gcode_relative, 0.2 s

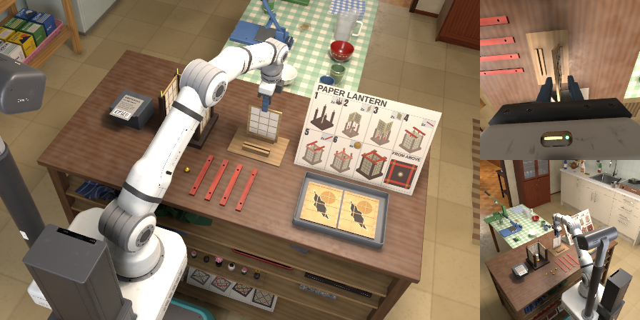R 700 -190 178, 0 0 -100, 100 -2 0, 30. Base. Camera -476 -407 1282, 63 16 -76, 31 -95 6

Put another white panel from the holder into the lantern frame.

G91 G1 X0.7 Y-0.2 Z-25.0 A0.3 B0.4 C-0.5 S30.1
